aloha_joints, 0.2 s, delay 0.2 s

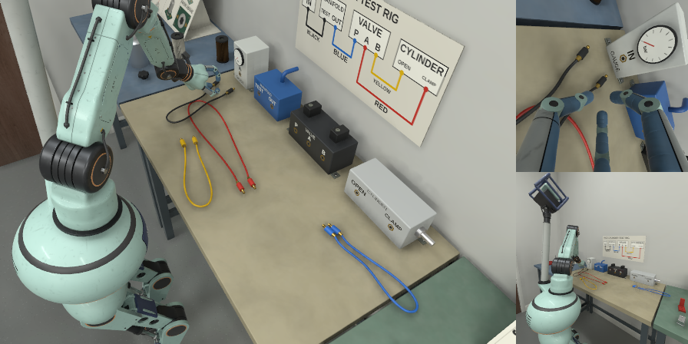R joints -50 36 110 56 -31 24, 460 429 75, 71 27 -65, 61 -70 37, 29, tips 0 -23 147, 19 11 146, -19 11 147. Torso joints 280. Base. Camera 62 -747 924, 31 61 -73, 90 -43 2
[-0.866, 0.630, 1.922, 0.984, -0.540, 0.412, 0.20, 0.000, -0.023, 0.147, 0.019, 0.011, 0.146, -0.019, 0.011, 0.147, 0.280, 0.000, 0.000, 0.000]

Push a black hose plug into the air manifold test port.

[-0.836, 0.663, 1.911, 0.843, -0.525, 0.499, 0.21, 0.000, -0.022, 0.147, 0.020, 0.012, 0.147, -0.019, 0.011, 0.147, 0.280, 0.000, 0.000, 0.000]
